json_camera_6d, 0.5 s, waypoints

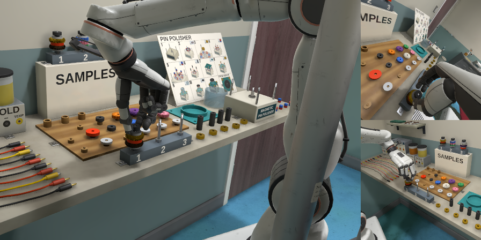R -116 10 954, -8 93 35, 58 -24 78, 31, tips 22 40 177, 34 92 178, 9 92 178, -14 57 93, -30 55 84. Base. Camera 463, 10 -93 -36
{"arm": {"position": [-0.116, 0.010, 0.954], "rotation": [-0.810, -0.270, 0.520, 0.580, -0.242, 0.778], "gripper": 0.031, "thumb": [0.022, 0.040, 0.177], "index": [0.034, 0.092, 0.178], "middle": [0.009, 0.092, 0.178], "ring": [-0.014, 0.057, 0.093], "little": [-0.030, 0.055, 0.084]}, "base": [0.000, 0.000, 0.000]}

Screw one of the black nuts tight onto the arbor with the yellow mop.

{"arm": {"position": [-0.116, 0.010, 0.954], "rotation": [-0.934, 0.044, -0.355, -0.346, -0.365, 0.864], "gripper": 0.030, "thumb": [0.022, 0.041, 0.177], "index": [0.034, 0.092, 0.178], "middle": [0.009, 0.092, 0.178], "ring": [-0.014, 0.058, 0.093], "little": [-0.030, 0.055, 0.083]}, "base": [0.000, 0.000, 0.000]}
